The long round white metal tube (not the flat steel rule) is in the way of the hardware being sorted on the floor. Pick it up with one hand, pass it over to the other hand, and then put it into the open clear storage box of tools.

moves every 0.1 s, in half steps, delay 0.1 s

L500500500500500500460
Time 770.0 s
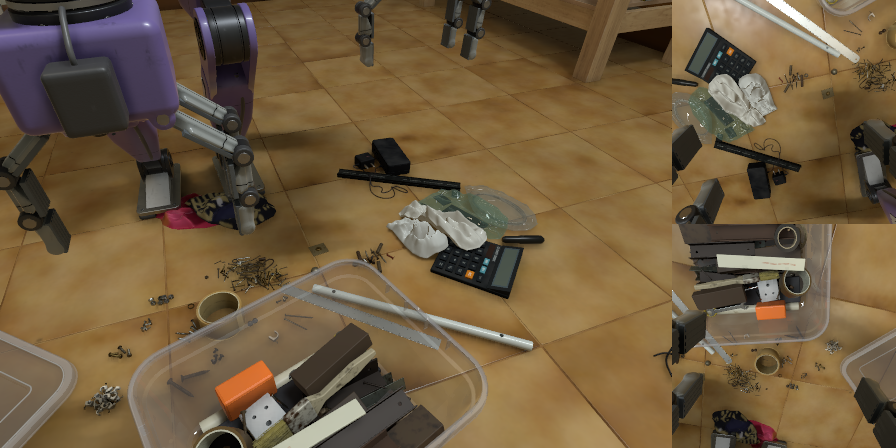C539 R464552321500600500405500468128e382483340 L529547406500600500405500468128e551487487

L494510498500496500460
L489526494500490500460
L478550490499484502500
L469574486497476501460
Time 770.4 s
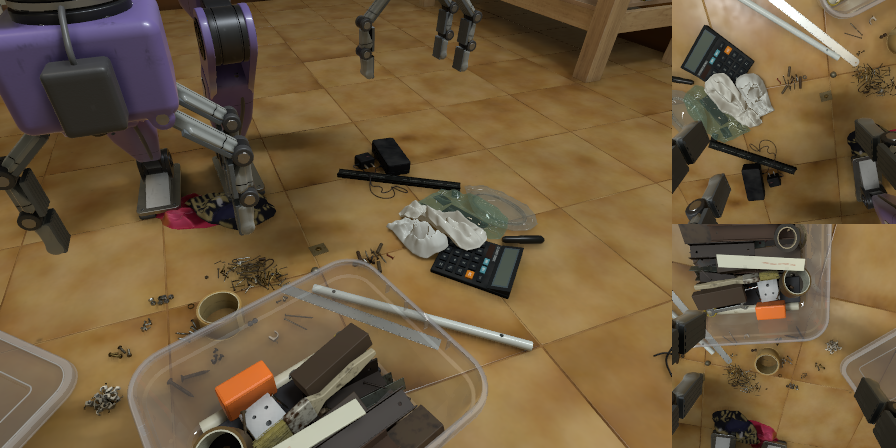C539 R464552321500600500405500468128e382483340 L526553404500600500408500461101e549492486

L462588481497470501460
L460590481497468501460
L460592481497468501460
L461594483497468501469
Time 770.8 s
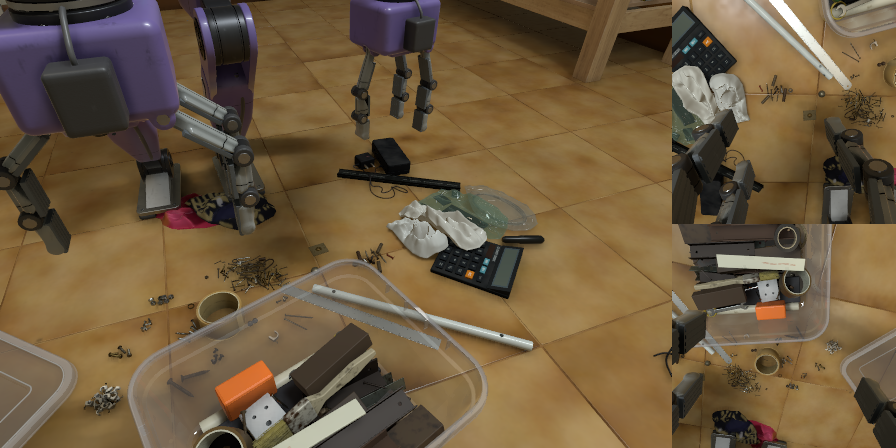C539 R464552321500600500405500468128e382483340 L518573400499600499420498441056e540507483

L462592481497468501500
L461592483497470501500
L462594481497470501500
L464594482498470499500
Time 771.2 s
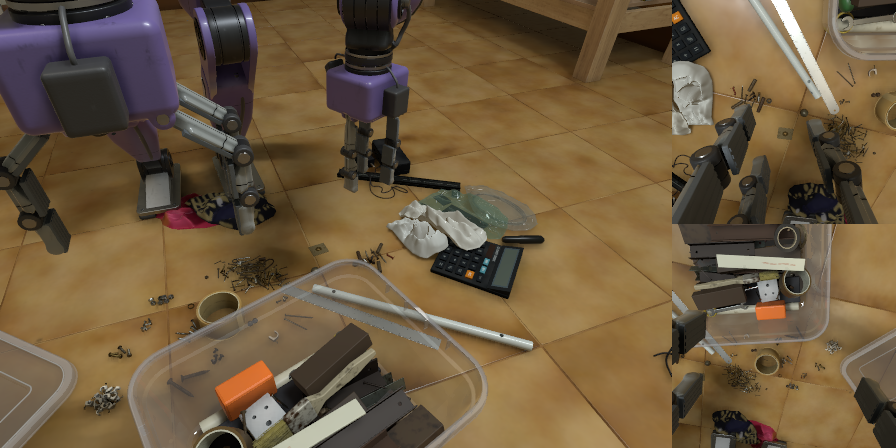C539 R464552321500600500405500468128e382483340 L509597396498600497438497422044e527520480

L466594483498472499500
L465594485497472501500
L467594485497472501500
L469596486497474501500
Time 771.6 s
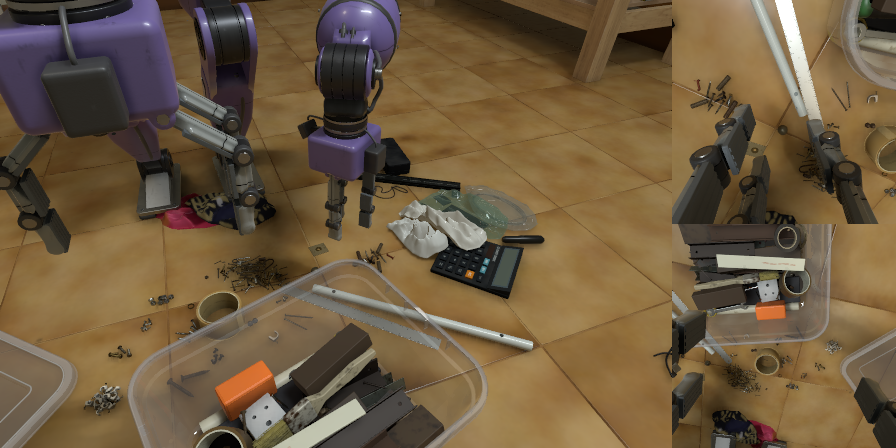C539 R464552321500600500405500468128e382483340 L501618392498600496456496410044e513530475

L476590489498478499500
L482580491498484499500
L489562496498490499500
L498540499
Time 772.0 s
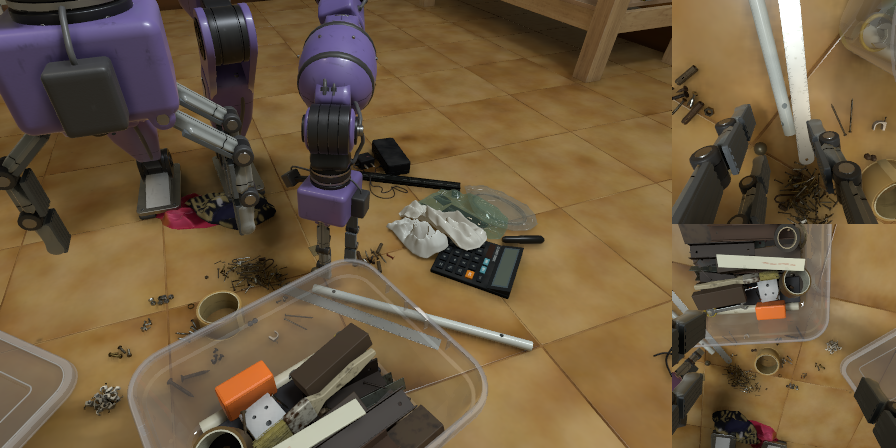C539 R464552321500600500405500468128e382483340 L497634390498600495465495406044e503535469

L501520503
L501508503
hold
hold
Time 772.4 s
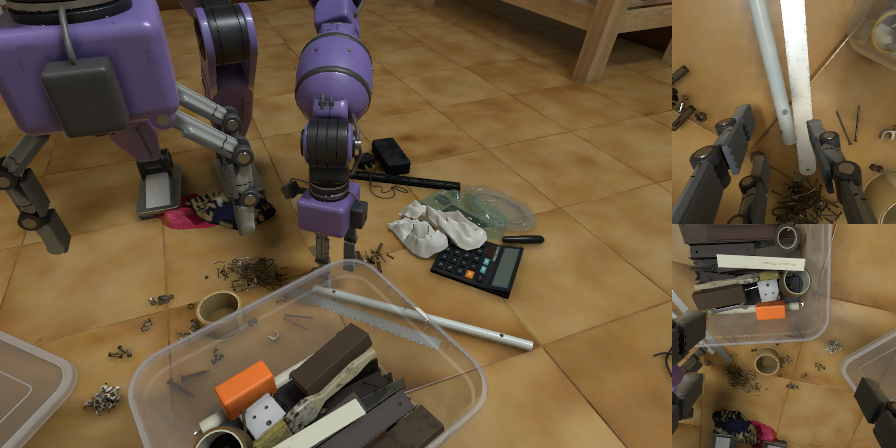C539 R464552321500600500405500468128e382483340 L497635390499600495465495406044e502535469

L501502498
L501516496e503500486
L500534496
L499546497
L498548499501500503484
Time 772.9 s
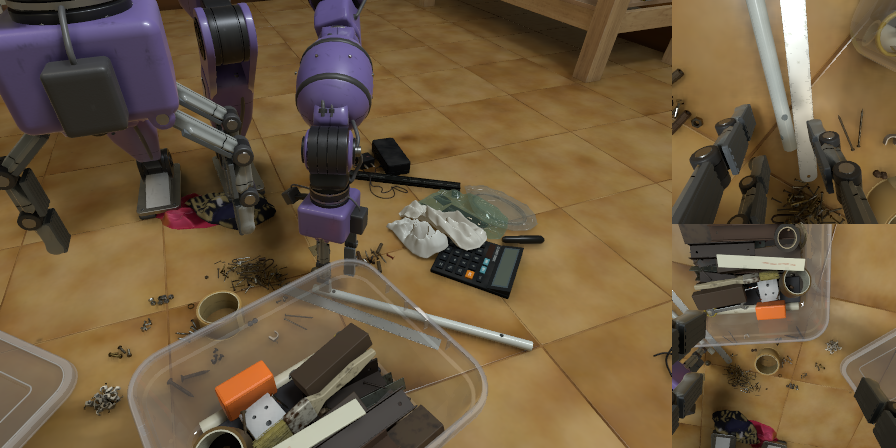C539 R464552321500600500405500468128e382483340 L497642390499600495465495406044e501536464

L501536498
L501522498
hold
L500502500
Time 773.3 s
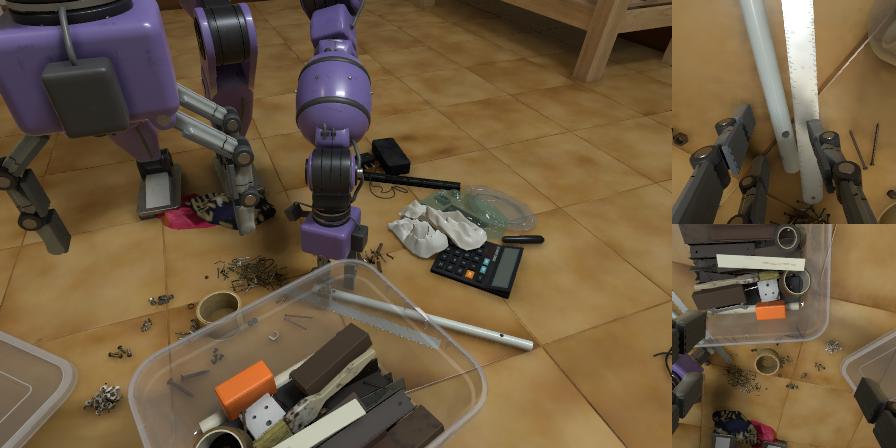C539 R464552321500600500405500468128e382483340 L498648390498600496465495406042e499537461

hold
L500500500500500500472
hold
hold
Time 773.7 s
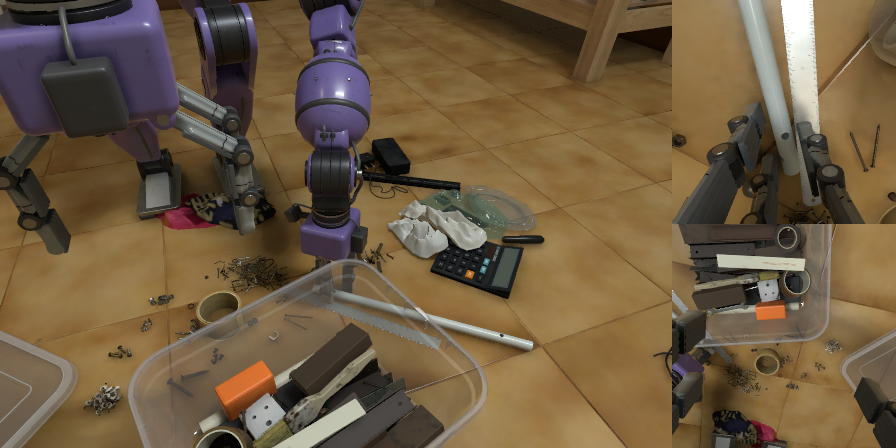C539 R464552321500600500405500468128e382483340 L498648390498600496465495406016e499537461

hold
hold
hold
R502504505500502500460 L500480500
R507508511500502500460 L500458500
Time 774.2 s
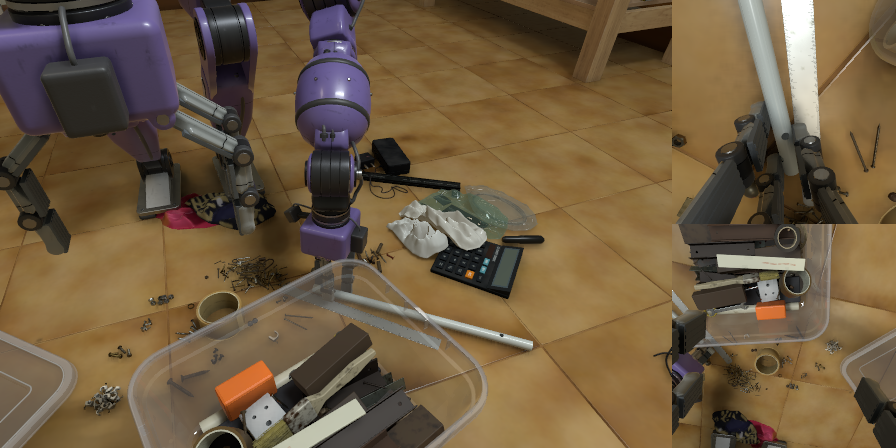C539 R464553321500600500405500468128e382483340 L497646390497600496465495406016e500536462

R511514521500504500460 L502428501
R513518526500508500500 L499404502500502500500
R515520529500508500460 L496392505500508500500e535484543
R515522529500508500460 L493392508501514498500e540480536
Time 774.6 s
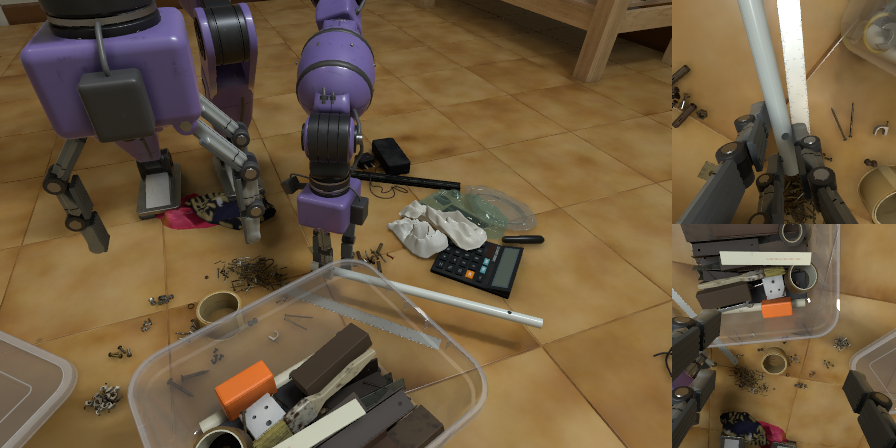C539 R467556327500600500404500473092e384486342 L497627390498600495463495407016e505534471

R516522532500508500464 L487394512501522498500
R517522530500508500500 L483396517503528499500
R515522529500508500500 L480404520502534501500
R515522529500508500500 L478418524502538501500
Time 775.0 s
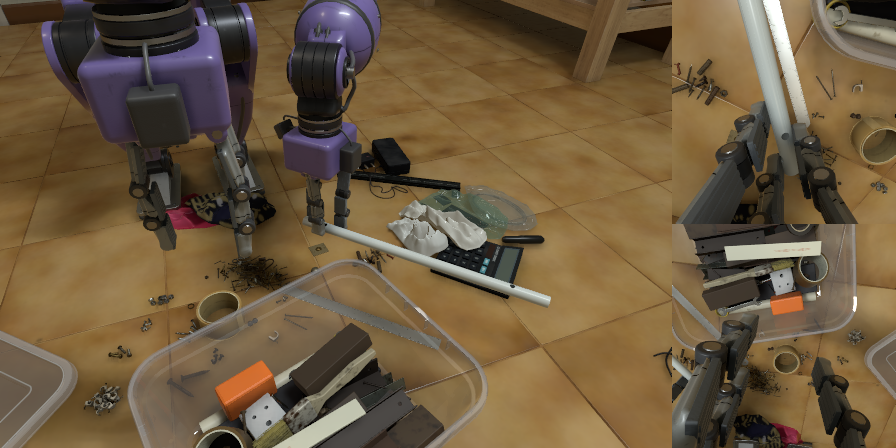C539 R470562334500600500402500480056e387490344 L493602394498600496442495418016e513529478

R515520529500508500500 L478438524503538499500
R517522530500508500500 L478458524503538499500
R515522529500508500500 L478478524501538498500
R515524529500508500500 L478490524501538498500e528482500
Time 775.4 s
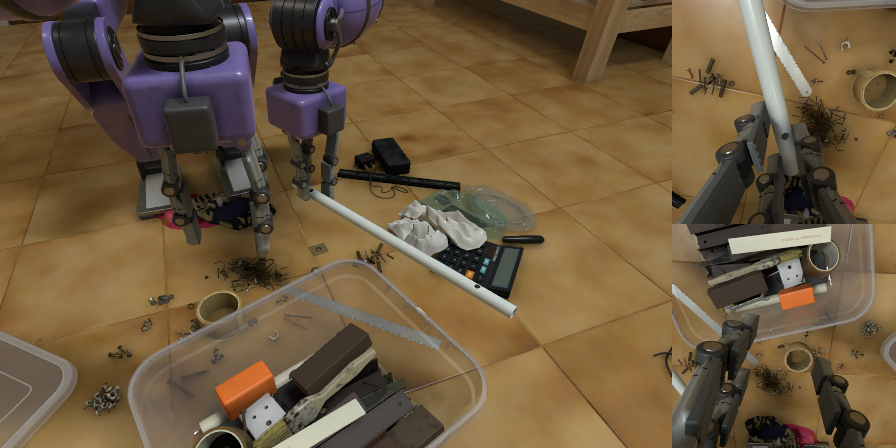C539 R474567341499600500401500486056e390494346 L488594400498600497421497439016e520525479

R515526527498508499500 L476496523501538498500
R514528525500508500500 L478500524501538498500
R512530524501508498500 L478500524501538498500
R511532521501508498500 L478500524500538500500
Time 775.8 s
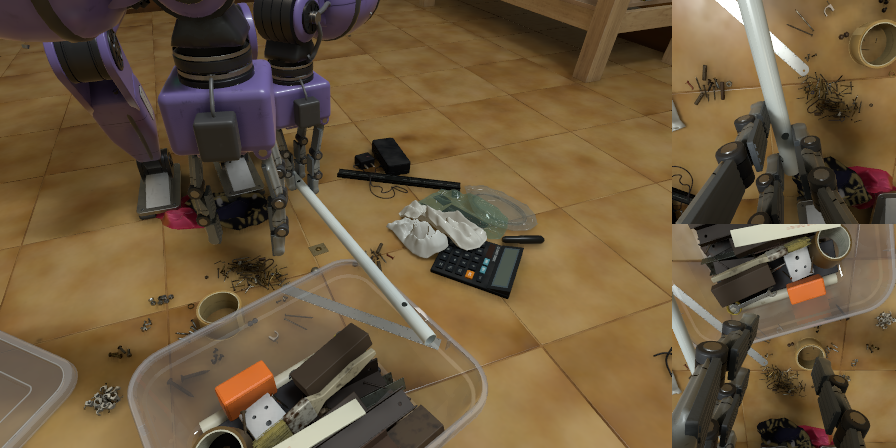C539 R477573346500600500400500492056e393498349 L483594405499600499407499464016e525522479

R509532521500506500500 L478500524500538500500
R509532516500506500500 L478500524501536498500
R506532513500508500500 L481498521501532498500
R503530508 L485498518500528500500
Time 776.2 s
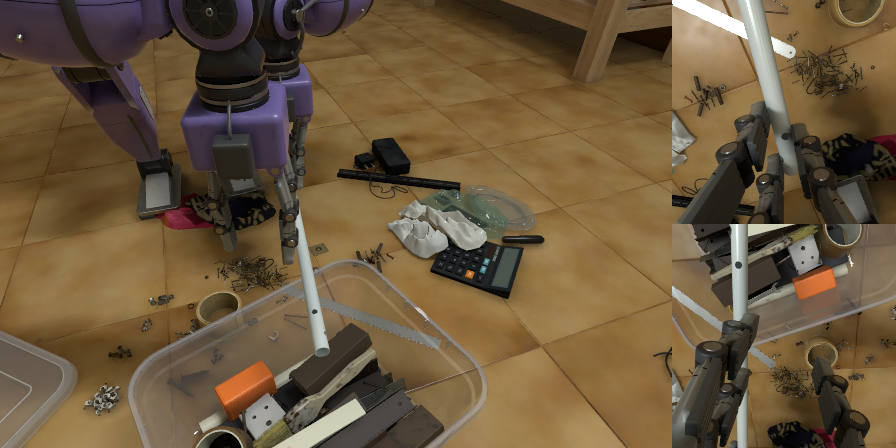C539 R478580349499600500400499498056e396502352 L479594410500600499400500490016e528520478

R499522502498504499500 L487500512500520500500
R500512500 L493500508500512500500
hold
R500502500 L499500502
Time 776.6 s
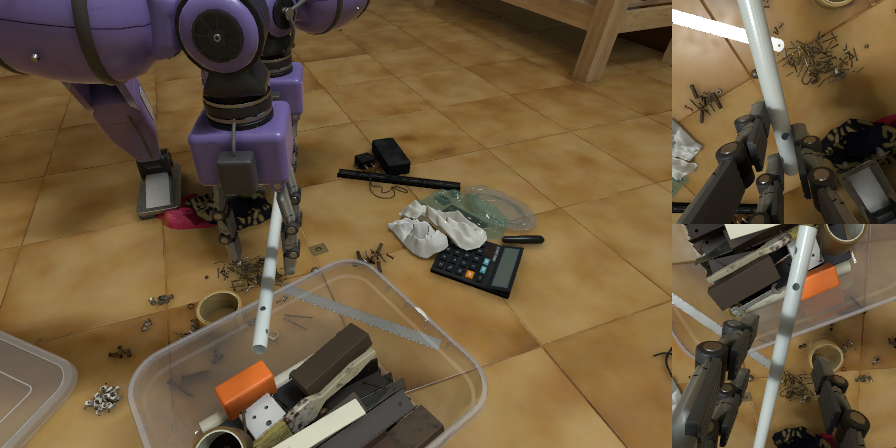C539 R478583349500600500400500499056e396503353 L477594411499600500400499498016e529519477

hold
L500500500
R500502500
R500514500
R500528500
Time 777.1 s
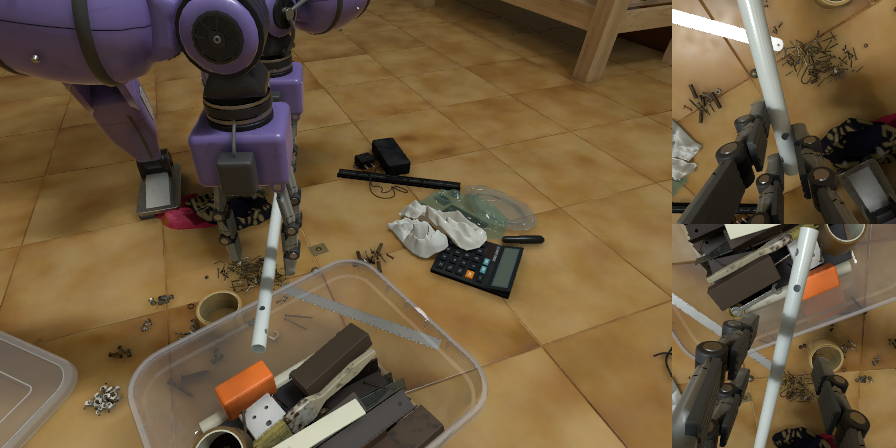C539 R478584349500600500400500499056e396503354 L477594411499600500400499498016e529519478

R502542501500498500500
R501548498500498500470
R500540500
R500524500
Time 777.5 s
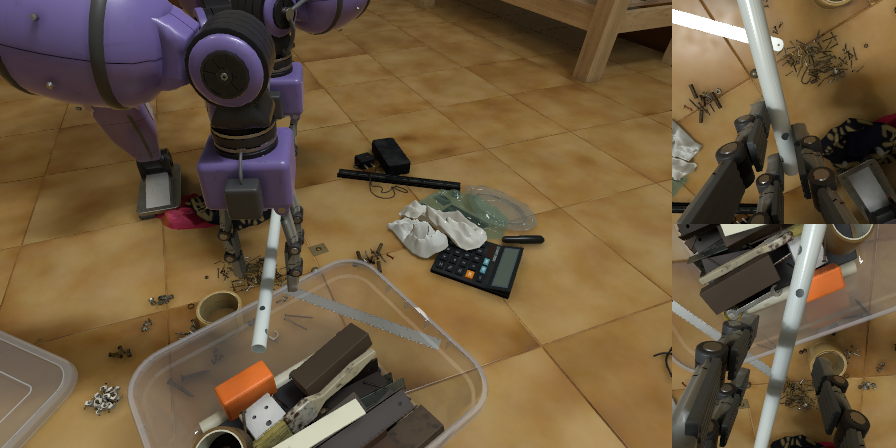C539 R478593349499600500400499498056e399506356 L477594411499600500400499498016e529519478

R500510500
hold
R500500500
R500500500498500499471
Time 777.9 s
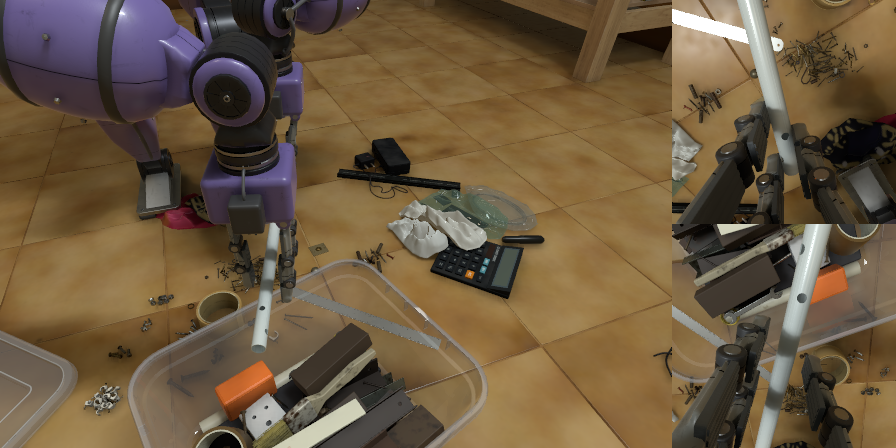C539 R478595349500600500400500498026e399507357 L477594411499600500400499498016e529519478

hold
R500500500500500500500
hold
hold
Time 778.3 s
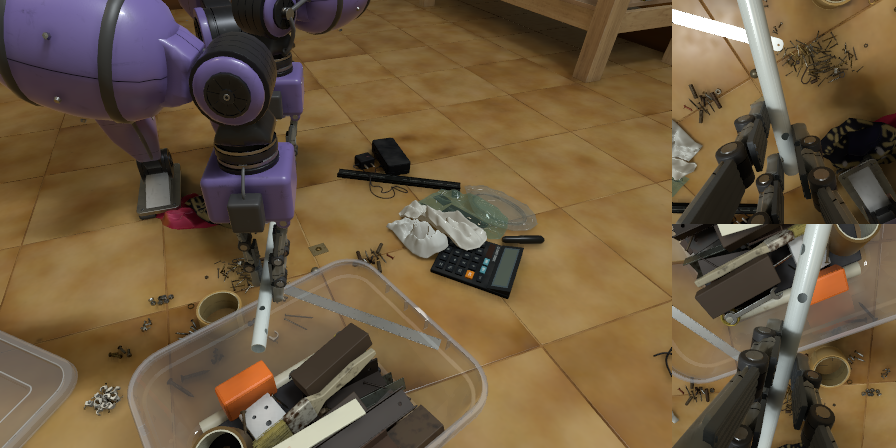C539 R478595349500600499400500498015e399507357 L477594411499600500400499498016e529519477

hold
L500500500500500500524
hold
hold
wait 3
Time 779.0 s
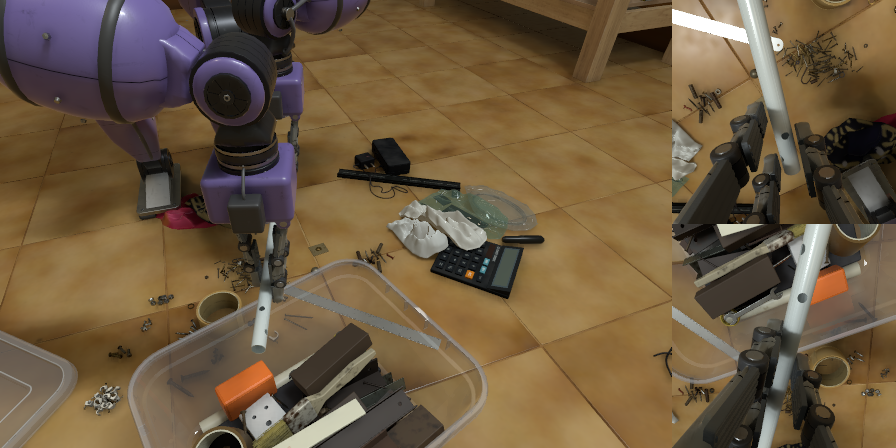C539 R478595349500600499400500498015e399507357 L477594411499600500400499498040e529519477

hold
hold
L500488500
L500464500
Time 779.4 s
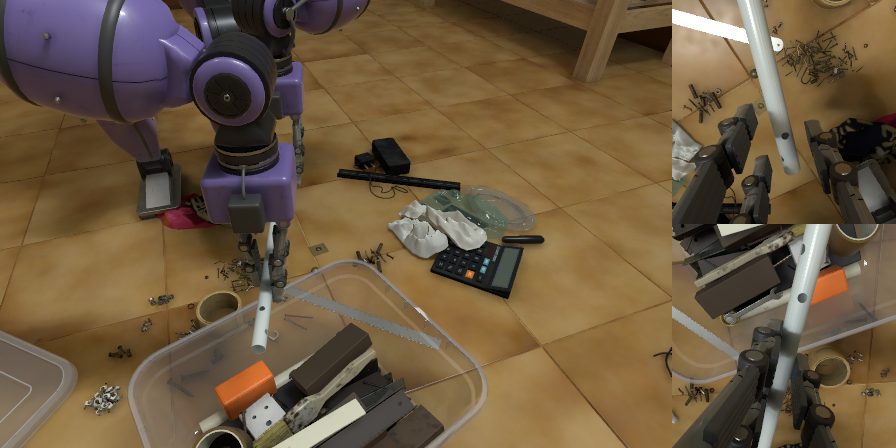C539 R479595349500600499400500498015e399507357 L477593411499600500400499498040e529519477

R499496497500504500500 L507438505500500500540
R498490495500508500500 L517416511500500500540e534470500
R495480490497516501500 L535410522500502500540
R494468483495528502500 L555420536501502498540
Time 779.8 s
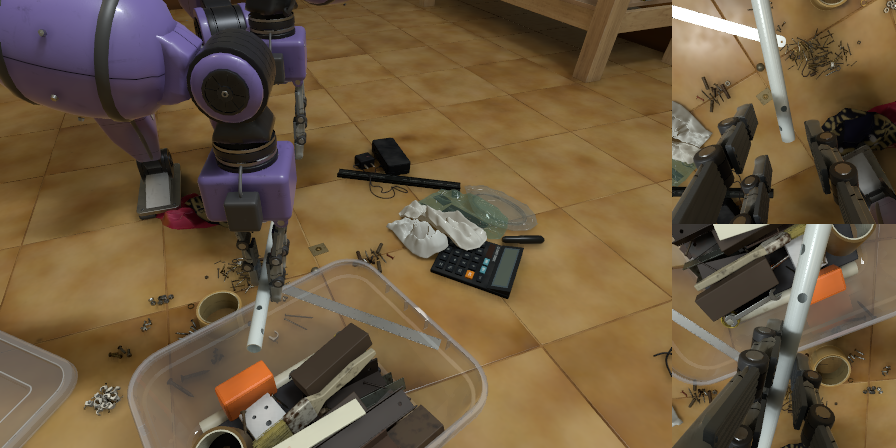C539 R478592348499600497400500508015e398506356 L483574415500600499400500499053e536512479

R493462478493534502500e489498496 L571440548501500498540
R493466478493536502500 L582462555502500501540
R491470478493538502500 L581478552502500501540
R492472476493538502500 L573492545500500500540
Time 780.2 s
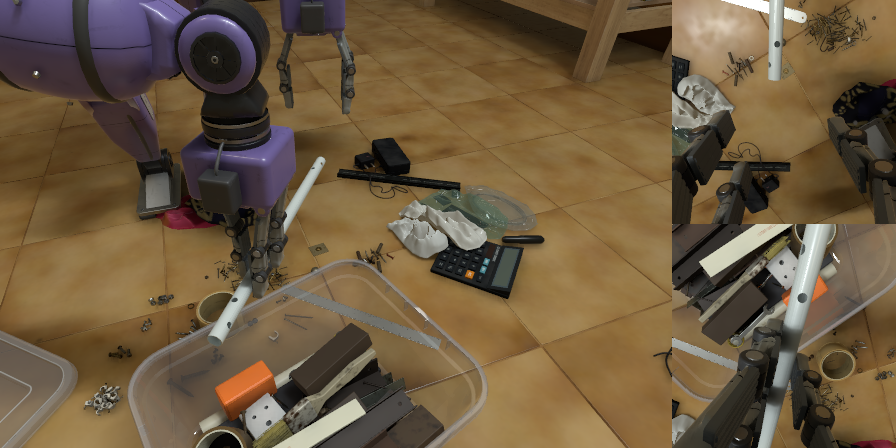C539 R476584343497600492407500536015e396506355 L500566426499600500400499499084e549490491

R492476476493538502500 L555498536500500500540
R491480478491538501500 L536500524500500500538
R491484478491536501500 L519500512
R491490478493536502500 L507500505
